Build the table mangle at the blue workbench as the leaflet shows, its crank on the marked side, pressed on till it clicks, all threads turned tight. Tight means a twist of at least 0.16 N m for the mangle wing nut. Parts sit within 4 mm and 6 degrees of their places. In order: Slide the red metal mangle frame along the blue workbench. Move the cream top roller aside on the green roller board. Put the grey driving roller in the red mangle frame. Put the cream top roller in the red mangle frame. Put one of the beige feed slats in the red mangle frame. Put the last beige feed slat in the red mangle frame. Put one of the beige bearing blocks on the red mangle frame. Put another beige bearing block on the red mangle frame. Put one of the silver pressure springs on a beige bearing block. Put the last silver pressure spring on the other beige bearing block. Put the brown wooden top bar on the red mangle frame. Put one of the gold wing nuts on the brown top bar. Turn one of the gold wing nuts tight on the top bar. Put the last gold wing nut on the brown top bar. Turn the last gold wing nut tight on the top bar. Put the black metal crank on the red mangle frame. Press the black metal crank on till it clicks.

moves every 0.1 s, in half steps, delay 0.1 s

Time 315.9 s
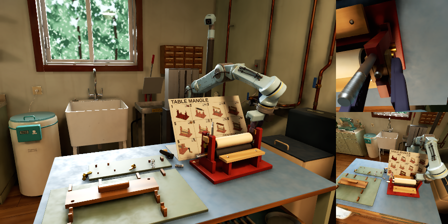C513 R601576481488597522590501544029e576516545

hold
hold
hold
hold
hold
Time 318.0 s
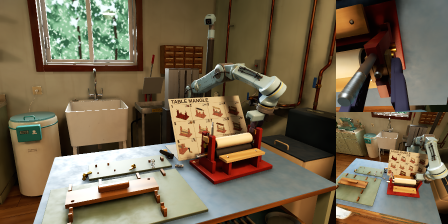C513 R601576481488597522590501544029e576516545

hold
hold
hold
hold
hold
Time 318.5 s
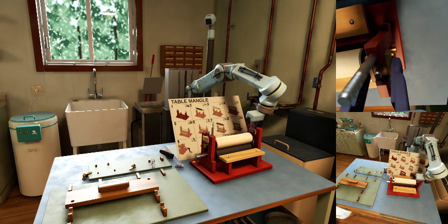C513 R601576481488597522590501544029e576516545

hold
hold
R499500502500500500510
R499500502500500500509
hold
hold
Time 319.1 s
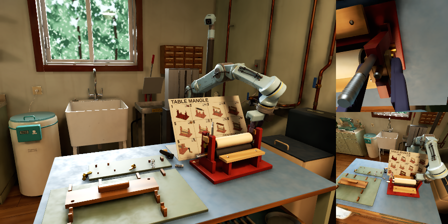C513 R601576481488597522590501544036e576515545

hold
R502500501
R504496499
R508480496
R506462494
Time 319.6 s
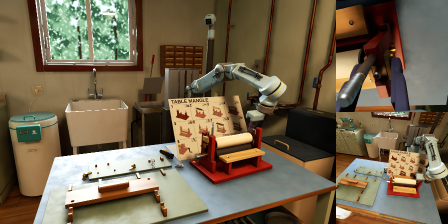C513 R601575481488597522590501544038e576515545

R504450493
R501444496
R497432509
R492418525
R489408534
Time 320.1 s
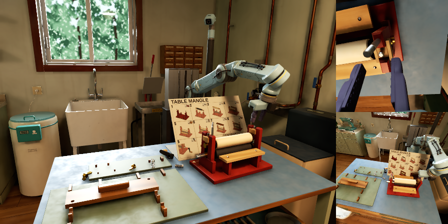C513 R602562481488597522590501544038e578515546

R487414532
R490434524
R494456517
R497478509
hold
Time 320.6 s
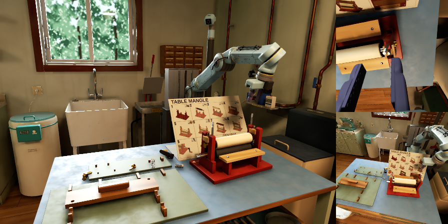C513 R599542488488597522590501544038e576502552

R500500500
hold
B500499500
B500493500
B500481500
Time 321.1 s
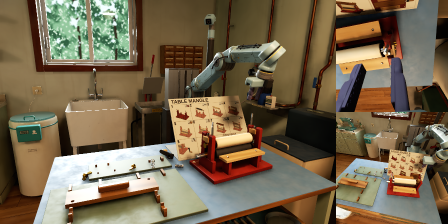C513 R599541489488597522590501544038e576501553

B500469500
B500464501
B500470501
R504500501500500500497 B500484500
hold
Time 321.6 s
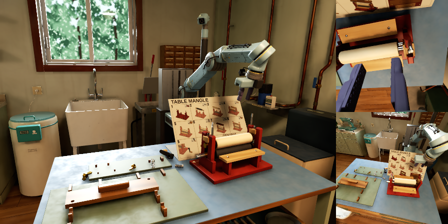C513 R585541483488597522590501544038e562501548

hold
hold
hold
hold
hold
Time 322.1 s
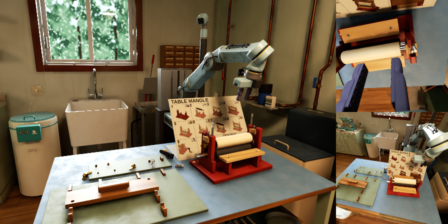C513 R585541483488597522590501544035e561501547

hold
hold
hold
R495502496
R482506490
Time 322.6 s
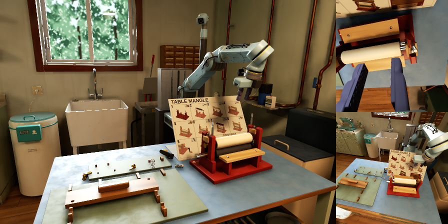C513 R585541483488597522590501544035e561501547

R462510481499500497500
R442516470497502497500
R420520461496502494500
R403526455496502494500
R387530454494502494500
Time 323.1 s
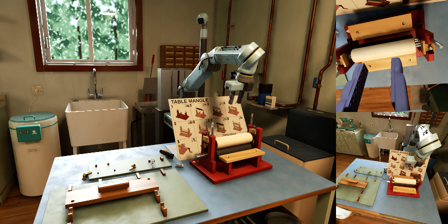C513 R573544477490597520590500544035e554503544

R372534453491504495500
R362534459491504495500
R353536462491504495500e424516488
R348538469489506494500e423516489
R350536476489506496500e422514495
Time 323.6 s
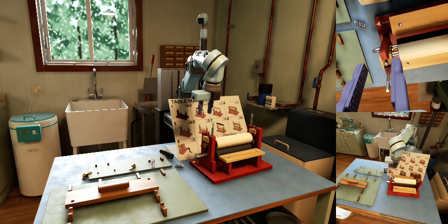C513 R538553465496599514591498541035e535507539

R358532484489506496500e422512500
R368530492489506496500e427510503
R379528496490504499500
R399522500490504499500
R423516504492504499500
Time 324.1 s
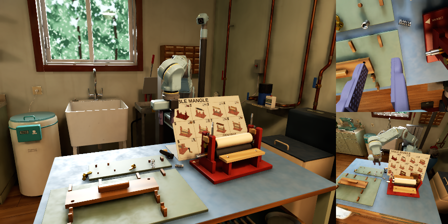C513 R500562460500600504593498537035e515511538

R446512505496504501500
R468506502497502501500
R487502500
R498500499
hold
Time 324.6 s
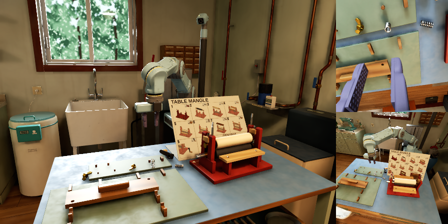C513 R487565461500600500594500535035e508512539

hold
hold
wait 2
R502500501
hold
hold
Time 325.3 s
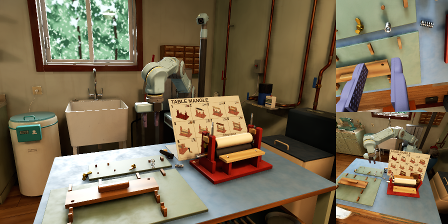C513 R487565461500600500594500535035e508512539

hold
R500518500
R500540500
R499556502
R499562502
R500564500
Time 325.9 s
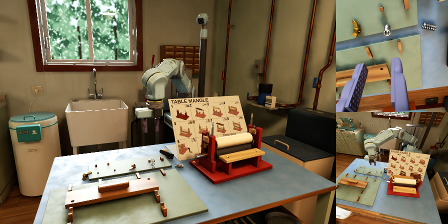C513 R487572461500600500594500535035e508512539

R500564500
R500566500
R500560500
R502550501
R502536501
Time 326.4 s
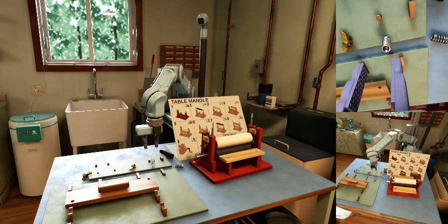C513 R487590461500600500594500535035e506518537

R500520500
hold
hold
R500500500
R501502498500500500493
R500514494
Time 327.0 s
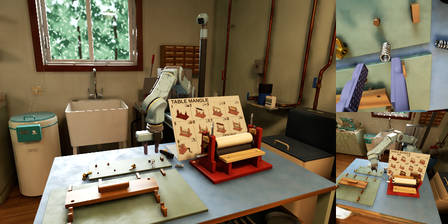C513 R487595461500600500594500535035e506520536

R501528490
R501534490
R501530492
R501528496
R501524498
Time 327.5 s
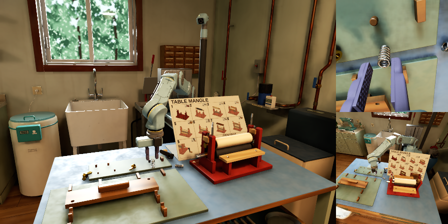C513 R487602459500600500594500535028e506526534

R500520500
R498518499
R498510499
hold
hold
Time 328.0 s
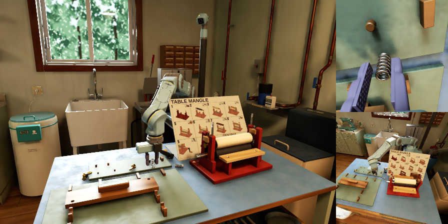C513 R487607458500600500594500535028e506529533

R500500500500500500472
hold
hold
hold
hold
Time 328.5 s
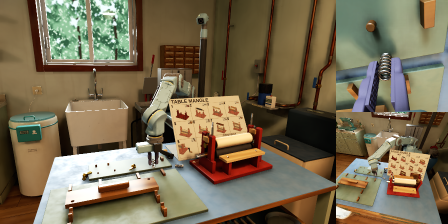C513 R487607458500600500594500535017e506529533

hold
hold
hold
R500482500
R500462500
R502444501
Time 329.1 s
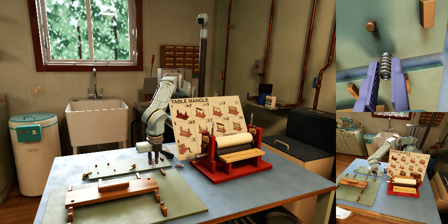C513 R487605458500600500594500535016e506528533

R506436500
R516428501500502500500
R526424504500504500500
R538414506500504500500
R548404507500504500500
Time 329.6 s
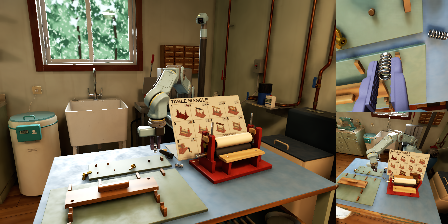C513 R491588459500600500594500533016e509518536

R568404512500504500500
R584422515502504501500
R602444517502504501500
R613464521500504500500
R617482522500504500500
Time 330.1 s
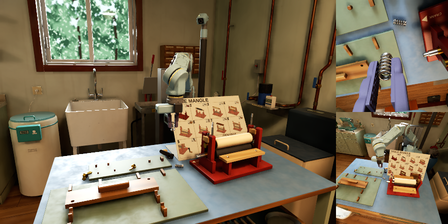C513 R511565463500600500596500529016e521501543

R620494521500506500500
R620500521
R621500521502504501500
R620500521500506500500
R621500521500504500500
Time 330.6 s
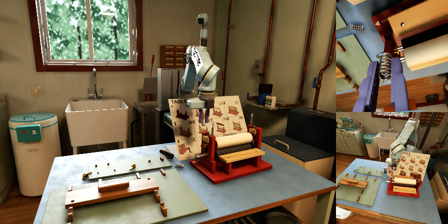C513 R543563469500600500597500525016e538493548

R621500521500504500500
R622500519500504500500
R620500521500504500500
R615500521500504500500
R608500519500504500500
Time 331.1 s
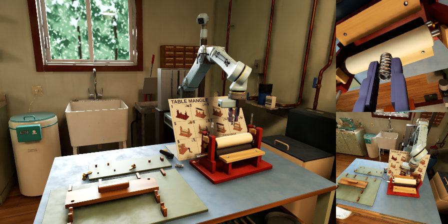C513 R576563475499600499598501521016e555493552

R592500516500504500500
R570500512
R552500509501502498500
R528500503
hold
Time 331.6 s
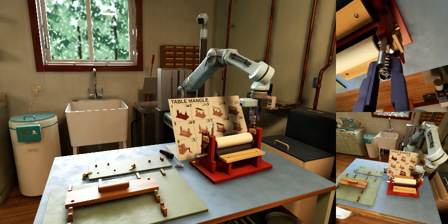C513 R599563480500600500598500518016e567497553

R499500502500500500500
hold
hold
R499506502
R499512504
R499518502501500498500
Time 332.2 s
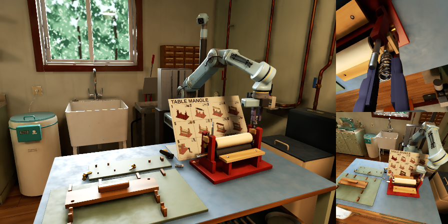C513 R600564480500600500598500518016e567497553

R500518500
R501518498
R503518499
R500512500
hold
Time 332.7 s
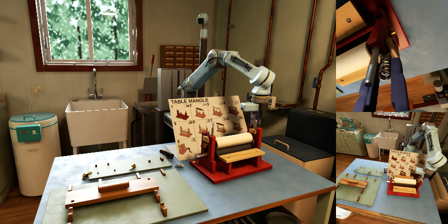C513 R600568480501600500598499518016e567498552

hold
hold
hold
hold
hold
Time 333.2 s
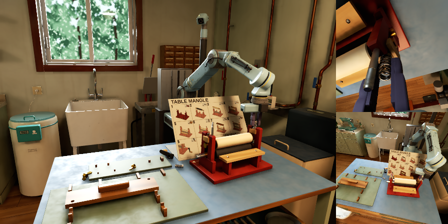C513 R600569480501600500598499518016e567498552

hold
hold
hold
hold
hold
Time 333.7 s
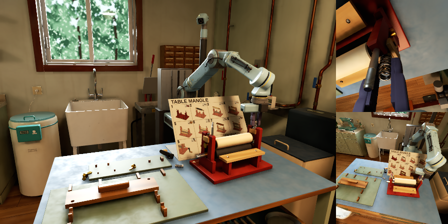C513 R600569480501600500598499518016e567498552

hold
hold
hold
hold
hold
